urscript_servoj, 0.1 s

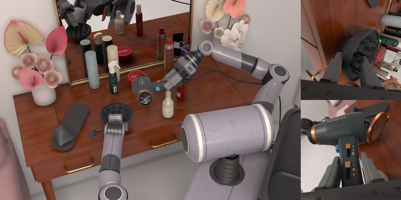R joints 48 101 -31 105 -38 63 -22, 410 -381 191, 52 66 -54, 57 -74 -36, 42. L joints 94 -9 -93 58 -91 38 98, 550 -215 66, 37 -69 -62, 29 -55 78, 38. Torso joints 151. Camera -62 767 1242, 31 -67 -68, -91 -41 -1
servoj([0.8342, 1.7689, -0.5348, 1.8344, -0.6591, 1.0948, -0.3879]) # right
rq_move(140) # right
servoj([1.6393, -0.1537, -1.6242, 1.0140, -1.5897, 0.6555, 1.7054]) # left
rq_move(151) # left
set_torso([0.151])

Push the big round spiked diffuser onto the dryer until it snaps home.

servoj([0.8405, 1.7737, -0.5452, 1.8353, -0.6443, 1.0850, -0.3994]) # right
rq_move(166) # right
servoj([1.6448, -0.1494, -1.6221, 1.0208, -1.5884, 0.6583, 1.7084]) # left
rq_move(255) # left
